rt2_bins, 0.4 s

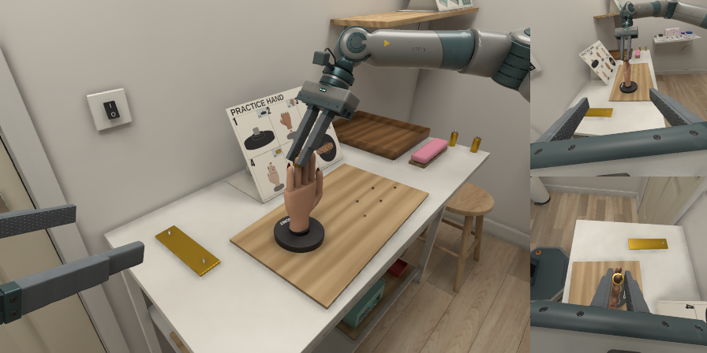R 642 -214 236, 9 57 -82, 99 -15 0, 23. L 610 211 310, 18 -92 -36, -98 -19 0, 128. Base. Camera 257 271 555, 61 -61 -51, -72 -70 -3

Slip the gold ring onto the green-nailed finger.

0 128 128 98 128 128 128 216 128 128 128 128 128 128 0 128 128 128
